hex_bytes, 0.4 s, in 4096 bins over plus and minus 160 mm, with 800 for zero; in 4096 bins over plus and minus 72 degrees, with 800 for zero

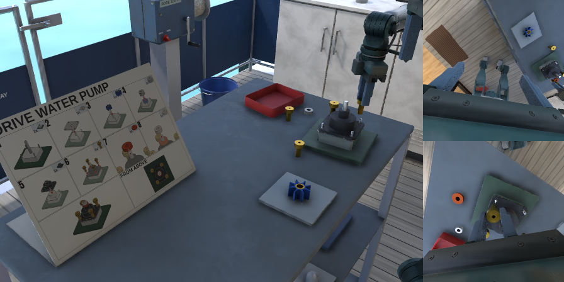R 431 518 1062, 0 100 0, 4 0 -100, 26. L 335 242 614, 0 100 0, -9 0 100, 110. Base. Camera 1510, 0 53 85, 100 -1 0

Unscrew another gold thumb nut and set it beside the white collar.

7095B67C180A805CE3DAF800800800800800800000800800800
